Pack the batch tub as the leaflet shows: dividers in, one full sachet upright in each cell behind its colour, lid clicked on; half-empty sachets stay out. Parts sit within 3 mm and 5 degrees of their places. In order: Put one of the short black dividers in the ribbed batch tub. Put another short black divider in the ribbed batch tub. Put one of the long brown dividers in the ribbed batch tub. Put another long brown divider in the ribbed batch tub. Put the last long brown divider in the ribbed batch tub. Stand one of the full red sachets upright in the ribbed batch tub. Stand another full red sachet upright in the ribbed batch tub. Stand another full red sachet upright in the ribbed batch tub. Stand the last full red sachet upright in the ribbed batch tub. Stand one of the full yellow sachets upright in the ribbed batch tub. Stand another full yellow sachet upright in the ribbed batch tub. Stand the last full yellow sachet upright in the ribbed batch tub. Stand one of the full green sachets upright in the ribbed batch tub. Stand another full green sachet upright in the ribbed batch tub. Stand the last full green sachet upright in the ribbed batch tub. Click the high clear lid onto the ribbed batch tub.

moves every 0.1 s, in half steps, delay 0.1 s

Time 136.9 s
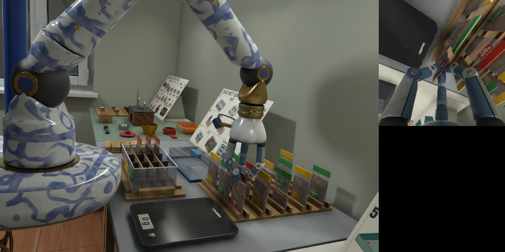C512 R538563418500600500593500536005t500490646i510506645m491505646e473450396

R498482496
R496466498
R496448498
R498428498
R496418498
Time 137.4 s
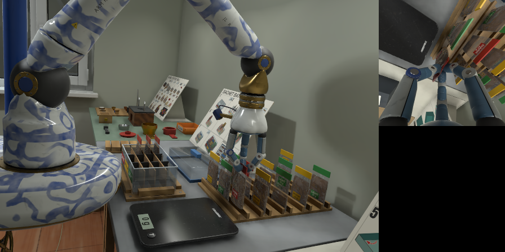C512 R538554418500600500593500535004t500490646i509505646m492505645e467446396

R490418502
R484424506
R476440512
R466460518
R452478525500500500500
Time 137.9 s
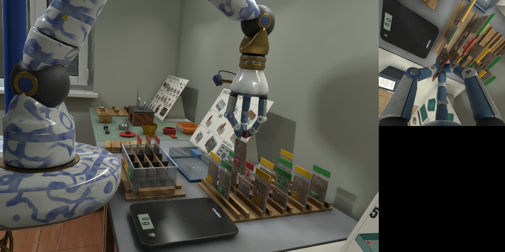C512 R534534420500600500594500535003t500490646i509505646m493505645e456439398

R440490533
R427498543
R419500549
R413500553
R409500555
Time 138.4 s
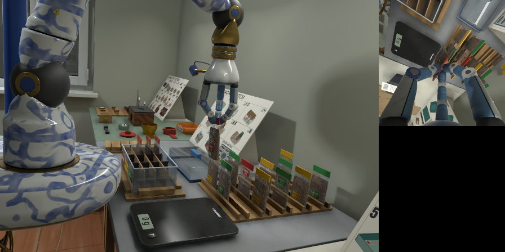C512 R516531433501600500594499535004t500489646i509505646m493505645e441434401

R407502555502500502500
R405500555
R405500557
R407500557
R407500555
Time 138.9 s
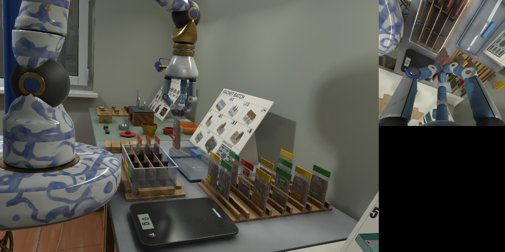C512 R491532450501600500594499535004t500489646i509505646m493505645e425432402

R409498555
R413498551
R419500547
R431500539
R442498533
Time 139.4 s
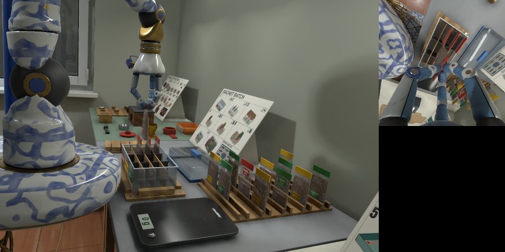C512 R468532465502600500594499535004t500489646i509505646m493505645e418432401

R456498523
R468498516
R478500508
R486500502
hold
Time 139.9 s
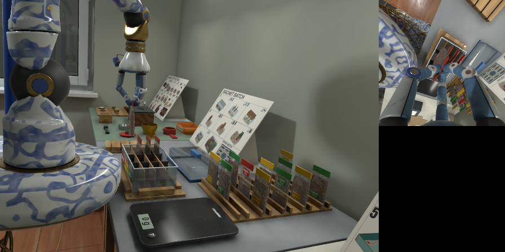C512 R459532471501600500594499535003t500489646i509505646m493505645e418432402

R496498494
hold
hold
hold
hold
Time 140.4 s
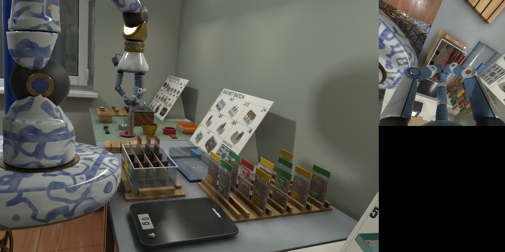C512 R458531471501600500594499535003t500489646i509505646m493505645e418432402

hold
hold
hold
hold
hold
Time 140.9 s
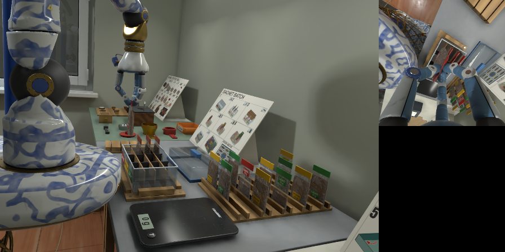C512 R459531471501600500594499535004t500489646i509505646m493505645e418432402

hold
hold
hold
Rt500502500
hold
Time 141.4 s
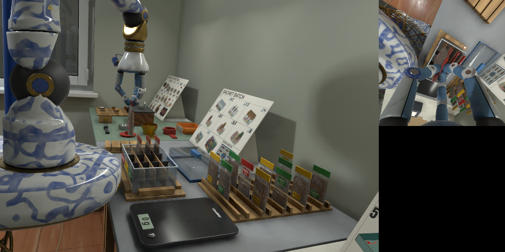C512 R459531471501600500594499535004t500489646i509505646m492505645e418432402

hold
hold
Rm500499500
hold
Rt500500499
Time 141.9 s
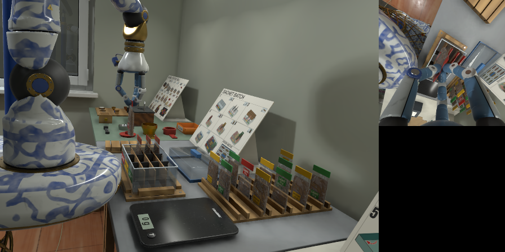C512 R459531471501600500594499535004t500490646i509505646m492505646e418432402

Ri501500500
Rm499499500
Rt500501500
Ri499499500m501499500
Rt500502500i498499500
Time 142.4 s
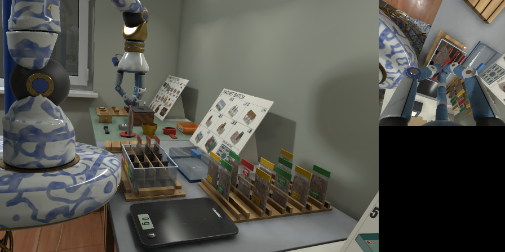C512 R459531471501600500594499535004t500490646i510505646m492505646e418432402

hold
Ri499500500
hold
Rt500501500
Rm501499500
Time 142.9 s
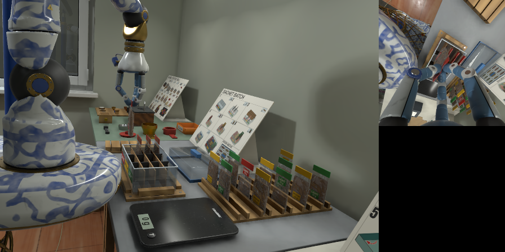C512 R459531471501600500594499535004t500490646i509506646m492505647e418432402

hold
hold
hold
hold
hold
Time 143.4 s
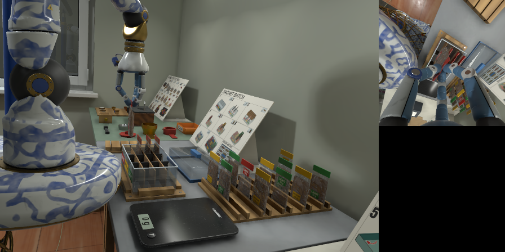C512 R459531471501600500594499535004t500490647i509506646m491505647e418432402

hold
R498498492
R498498492502500502500
R498500492504500502500
R498500492504500502500
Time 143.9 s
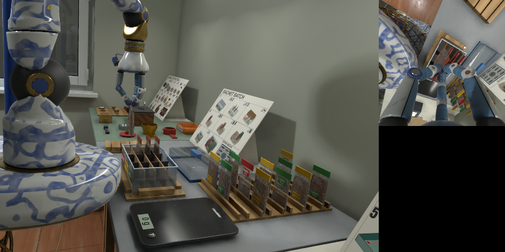C512 R459531471500600502594500535004t500490647i509506646m491505647e417432401

R496498492504500502500
R498500492504500500500
hold
hold
R496498494
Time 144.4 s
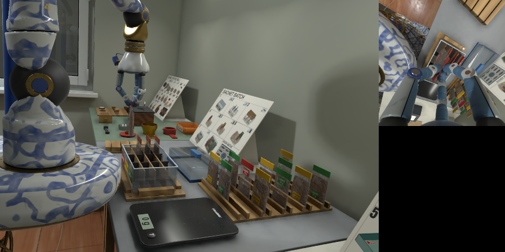C512 R459531471499600505594499535004t500490647i509506646m491505647e416432401

hold
hold
hold
hold
hold
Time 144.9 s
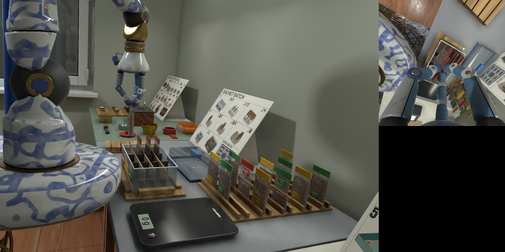C512 R458531471499600505594499535004t500490647i509506646m491505647e416432401

hold
hold
hold
hold
hold
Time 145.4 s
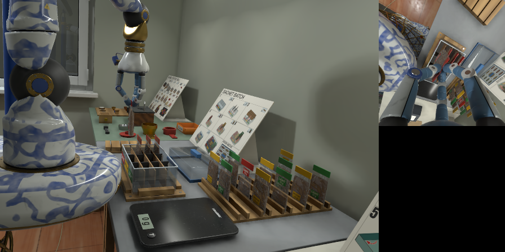C512 R458531471499600505594499535004t500490647i509506646m491505647e416432401

hold
hold
hold
hold
R496508496500494500500
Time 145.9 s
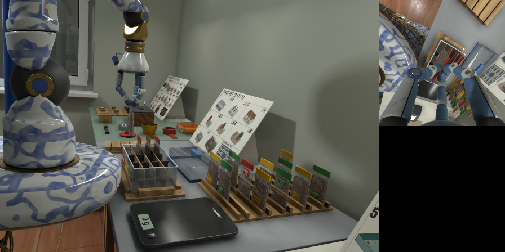C512 R458531471499600505594499535004t500490647i509506646m491505647e416432401

R494518500500490500500
R492528502500490502500
R492534500500490500500
R494538500500490500500
R492540500500492500500
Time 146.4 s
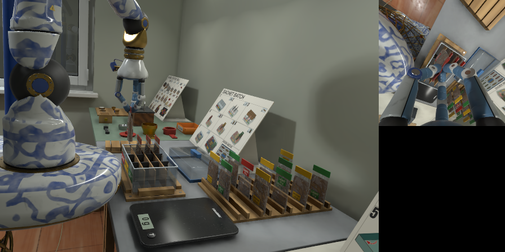C512 R457538473499600504591499542004t500490647i509506646m491505647e422432404

R494540496
R496536494
R498520494
R498504494
hold
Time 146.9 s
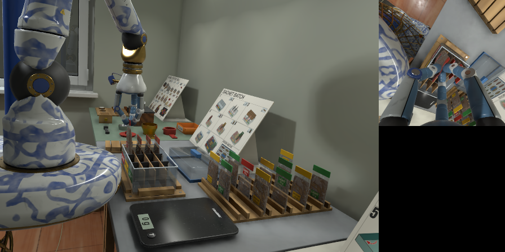C512 R457547473499600504589500545004t500490647i509506646m491505647e428433407

hold
hold
hold
R496498496
hold
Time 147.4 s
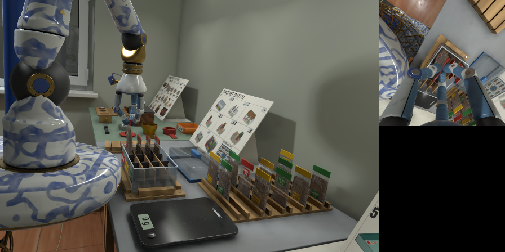C512 R457547473499600504590499545004t500490647i509506646m491505647e428433407

R496498498502500500500
R494498498502502500500
hold
R494498496
hold
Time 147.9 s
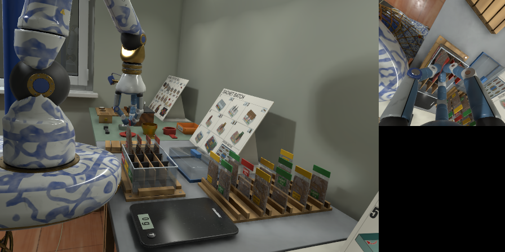C512 R456547474499600505590499544004t500490647i509506646m491505647e428433407

hold
hold
R498498494
hold
hold
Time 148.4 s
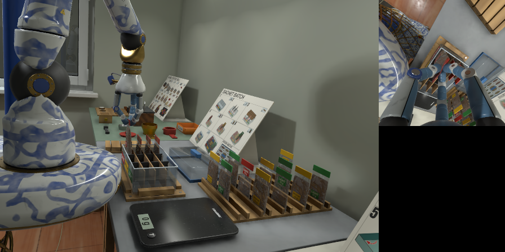C512 R456547474499600505590499544004t500490647i509506646m491505647e428433407

R498514494
R498530494
R498540494500502502500
R498542494
R498538494
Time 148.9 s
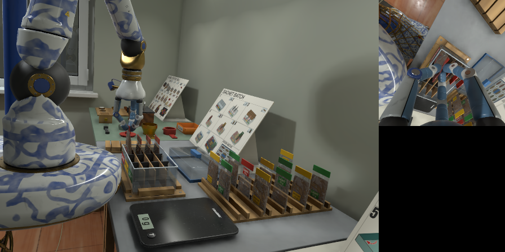C512 R456555474498600504590500543004t500490647i509506646m491506647e435434411

R498530494
R498516494
R498504496i501500500
Rt500499500i502500500m500500499
Rt500496499i504502500m497501499
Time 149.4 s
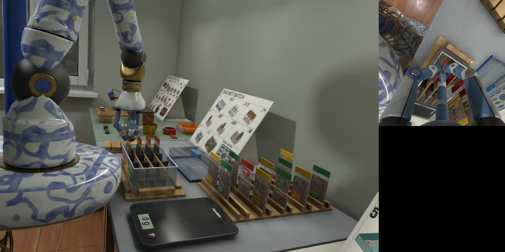C512 R457560473498600504590500543004t500490647i509506646m491505647e439435414

Rt500494500i505503501m495503500
Rm495503500
hold
Rt500498500i502501500m498501500
R498484496500502500500t500497500i503501500m497502500
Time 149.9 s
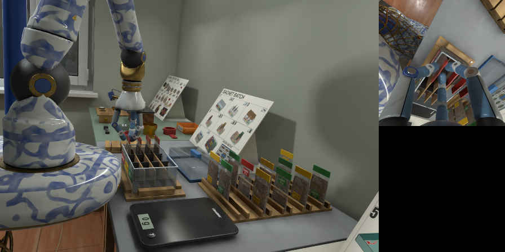C512 R457560473498600504590500543016t500484647i514508647m486508647e439435414

R498468494500504500500
R504466486496508498500i502501500m498501500
R508474480492512498500
R506486486494510500500
R500494492
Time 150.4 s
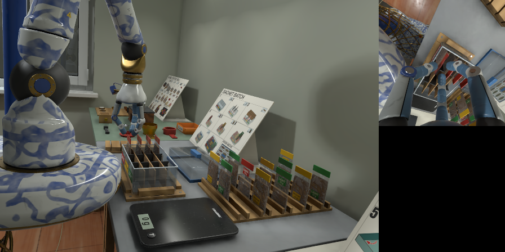C512 R458554471500600501593500536021t500481647i516509647m484510647e433434410

hold
hold
R496516500
R494532502500502500500
R494538502
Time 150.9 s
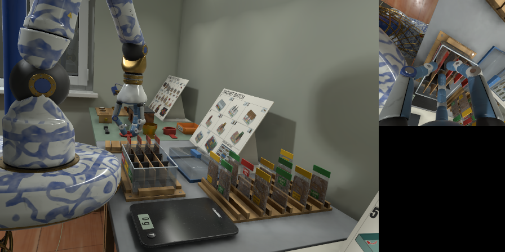C512 R458557472500600500594500535022t500481647i517509647m484510647e437435413

R496532498
R498518496
R498506496
hold
Rt500503500i497498500m502499500
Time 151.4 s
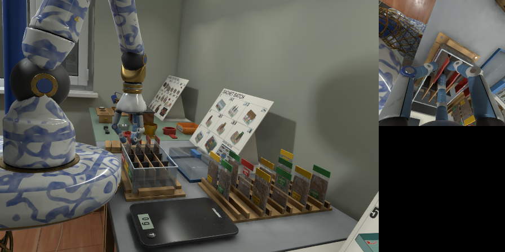C512 R458562472500600500594500534022t500481647i517509647m484510647e440436416

Rt500505500i495497500m504497500
Rt500505500
Rt500505500i495498500m505497500
Rt500503499i496498499m503498499
Rt500503498i496498498m503498498
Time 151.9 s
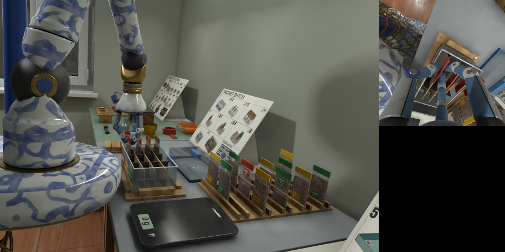C512 R458562472500600500594500534009t500488647i511506647m489506647e440436416

Rt500501500i499499500m501500500
hold
Rt500501500i498499499m502499500
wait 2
Ri499499500
Ri499499500
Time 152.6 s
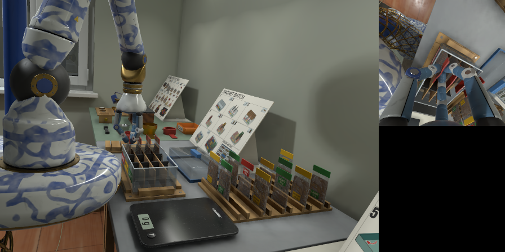C512 R458562472500600500594500534004t500489646i508505646m491505646e440436416

R498498496i498498499
R498492496
R498484496i499499500
R498476494502498500500
R498470494i500499500m499500500
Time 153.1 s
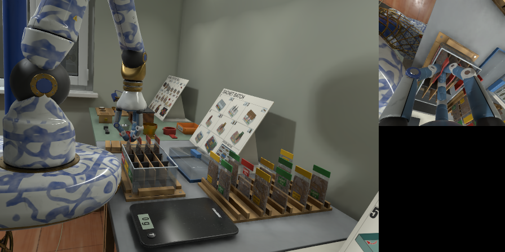C512 R458559472500600500594500535004t500489646i508505646m491505646e438435414

R498466494
R498466492
R498470494500498500500
R498476494
hold
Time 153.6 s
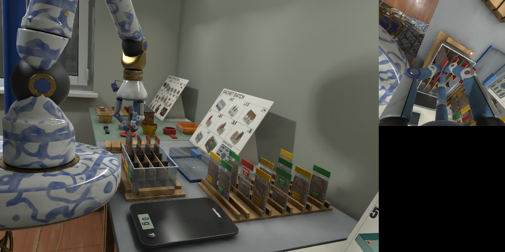C512 R458551471500600500593500536005t500489646i509505647m490505646e431433409

hold
hold
hold
hold
hold
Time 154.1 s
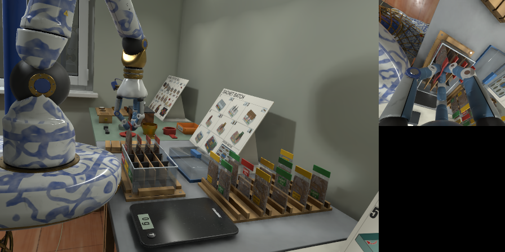C512 R458551471500600500593500536005t500489646i509505647m490505646e431433409

R498498496
hold
Rm501500500
hold
hold
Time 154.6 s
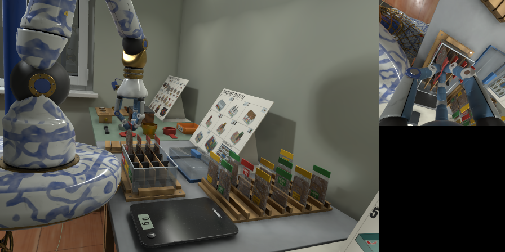C512 R458551471500600500593500536005t500489646i509505646m490506646e431433409

hold
hold
hold
hold
R496498496500502500500t500500501
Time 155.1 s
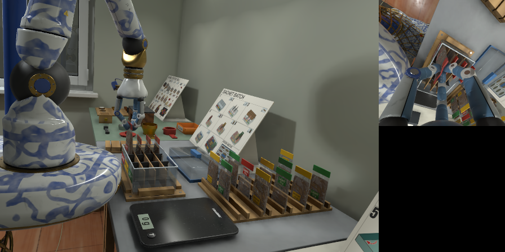C512 R458551471500600500593500536005t500489646i509505646m490506646e431433409

R496498496500504500500
R496498498502504500500
R498498498502506500500
R496498498t500501499
R496498498500504502500
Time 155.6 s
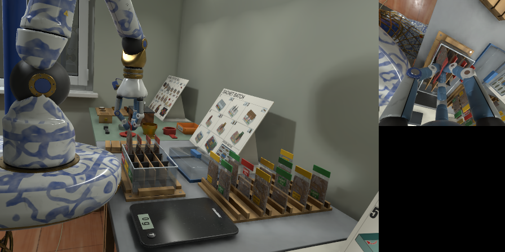C512 R458551472501600501595499531005t500489647i508505646m491506646e431433409

hold
R498498496500500500500
hold
hold
hold
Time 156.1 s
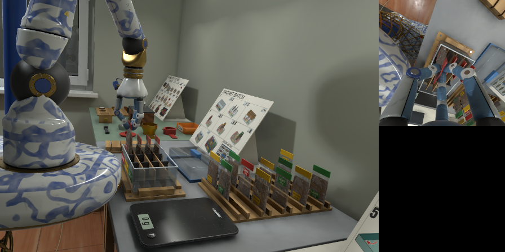C512 R458551472500600500595500530005t500489646i508505646m491506646e431433409

hold
hold
R496502494
R498512494
R498524494
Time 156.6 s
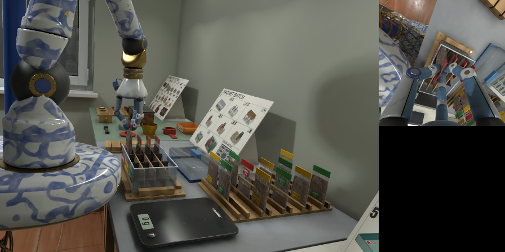C512 R458552472500600500595500530005t500489646i508505646m491506646e432434410

R498536494502502500500
R498540494
R498534496500502500500e563524543
R496526496
R496514496
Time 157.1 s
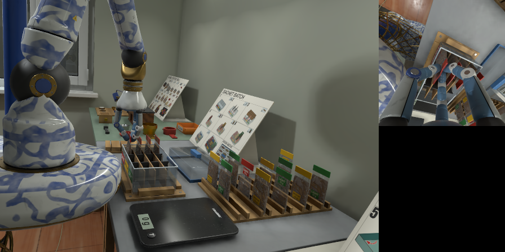C512 R458561472500600500596500529004t500490646i508505646m491506646e440436415

R498504496502500500500
R498500496t500499500i501501500m499500500
Rt500496500i504503500m497502500
Rt500494500i505504500m495503500
Ri505503500
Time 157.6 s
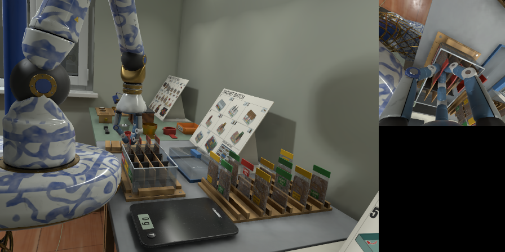C512 R458562472500600500596500529011t500486646i511507646m488507646e441436415

hold
R498496496t500497500i503502500m497502500
R498482496i503501500
R498466496500498500500
R496460494500492500500
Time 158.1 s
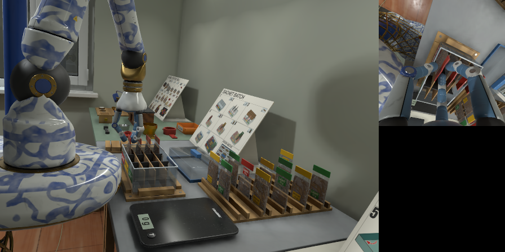C512 R458559472501600500596499529020t500482646i516509646m484509646e438435413

R498462492500486502500
R498476494500490502500
hold
R498498496500498500500
hold
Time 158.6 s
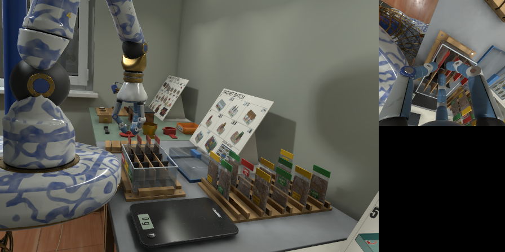C512 R459554471500600500593500536021t500482646i516509646m484510646e434434410

R496502496
R496516498502506500500
R498530502502512500500
R498534500
R498532498500502500500
